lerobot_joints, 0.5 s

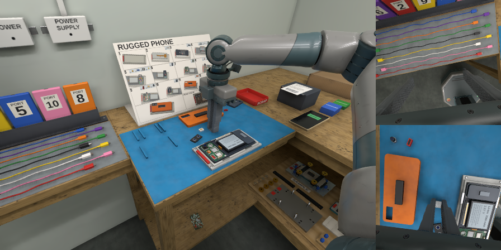R joints 124 57 -118 106 107 -86 -49, 559 -370 15, 0 0 -100, -100 -5 0, 15. L joints 145 35 -123 92 132 -94 44, 554 248 227, 0 0 -100, 0 -100 0, 128. Torso joints 463. Base. Head -28 34. Camera 132 -42 384, 73 -39 -56, -47 -88 0
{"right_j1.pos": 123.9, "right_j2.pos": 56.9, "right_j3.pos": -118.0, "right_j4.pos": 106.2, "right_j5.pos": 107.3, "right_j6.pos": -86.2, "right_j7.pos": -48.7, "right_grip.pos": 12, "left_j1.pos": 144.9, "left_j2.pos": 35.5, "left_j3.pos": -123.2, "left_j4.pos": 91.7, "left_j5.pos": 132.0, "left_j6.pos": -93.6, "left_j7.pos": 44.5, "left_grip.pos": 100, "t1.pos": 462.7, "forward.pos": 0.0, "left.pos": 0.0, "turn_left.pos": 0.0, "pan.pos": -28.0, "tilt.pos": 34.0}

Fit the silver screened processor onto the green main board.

{"right_j1.pos": 128.1, "right_j2.pos": 56.9, "right_j3.pos": -117.6, "right_j4.pos": 109.0, "right_j5.pos": 110.3, "right_j6.pos": -88.7, "right_j7.pos": -46.2, "right_grip.pos": 8, "left_j1.pos": 144.9, "left_j2.pos": 35.5, "left_j3.pos": -123.2, "left_j4.pos": 91.8, "left_j5.pos": 132.0, "left_j6.pos": -93.6, "left_j7.pos": 44.5, "left_grip.pos": 100, "t1.pos": 462.9, "forward.pos": 0.0, "left.pos": 0.0, "turn_left.pos": 0.0, "pan.pos": -28.0, "tilt.pos": 34.0}
